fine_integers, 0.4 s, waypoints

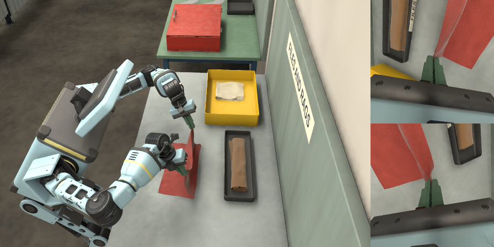R 577 -151 148, 43 11 -89, 90 -9 43, 2. L 587 141 145, 41 -14 -90, -91 -3 -41, 2. Base. Camera 704 -1144 1276, -9 75 -65, 100 9 -3
57717,-15073,14808,20844,19555,5892,190,58746,14135,14546,-20414,20389,-5920,181,0,0,0

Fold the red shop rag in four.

62002,-14926,15825,21745,19393,5100,123,64800,14171,15575,-20216,21480,-5322,0,-7,0,0
